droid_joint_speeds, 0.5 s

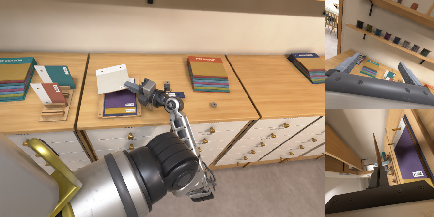R joints -15 24 27 125 -97 48 41, 438 -295 116, 87 48 -11, -5 -14 -99, 4. L joints 52 72 19 143 -103 84 51, 342 273 450, 97 -22 -7, -21 -97 14, 110. Torso joints 456. Base. Camera -37 -111 622, 49 -39 -78, -51 -86 11

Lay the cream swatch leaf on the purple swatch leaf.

[-0.06, -0.19, -0.02, -0.07, -0.18, -0.14, 0.27, 1.00, 0.00, 0.00, 0.00, 0.00, 0.00, 0.00, 0.00, 0.00, 0.000, 0.000, 0.000, 0.000]
